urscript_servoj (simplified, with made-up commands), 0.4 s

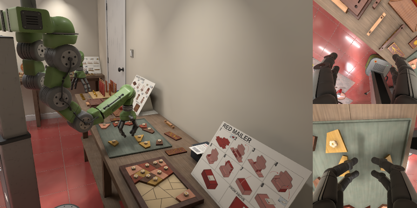R joints -3 -16 42 88 117 150 -38, 433 -180 75, 0 -1 -100, -93 36 0, 31, tips 18 -24 146, 18 23 147, -18 23 146, -18 -23 146. L joints 35 -2 83 32 61 -149 136, 459 463 210, -1 0 -100, 34 -94 0, 126, tips 18 74 147, 18 -74 147, -18 -74 147, -18 74 147. Torso joints 749. Base. Camera -284 -1114 640, 68 67 -30, 71 -70 4
right: servoj([-0.0576, -0.2835, 0.7262, 1.5402, 2.0474, 2.6191, -0.6620])
right: rq_move(193)
right: set_thumb([0.018, -0.024, 0.146])
right: set_index([0.018, 0.023, 0.147])
right: set_middle([-0.018, 0.023, 0.146])
right: set_ring([-0.018, -0.023, 0.146])
left: servoj([0.6095, -0.0304, 1.4423, 0.5598, 1.0620, -2.6006, 2.3691])
left: rq_move(0)
left: set_thumb([0.018, 0.074, 0.147])
left: set_index([0.018, -0.074, 0.147])
left: set_middle([-0.018, -0.074, 0.147])
left: set_ring([-0.018, 0.074, 0.147])
set_torso([0.749])
set_base([0.000, 0.000, 0.0000])

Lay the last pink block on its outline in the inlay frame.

right: servoj([-0.3696, -0.1078, 0.6097, 1.4799, 2.0629, 2.6146, -0.3420])
right: set_thumb([0.018, -0.023, 0.146])
right: set_middle([-0.018, 0.024, 0.146])
left: servoj([0.6105, -0.0307, 1.4426, 0.5596, 1.0632, -2.6006, 2.3686])
set_base([0.000, 0.000, -0.0001])
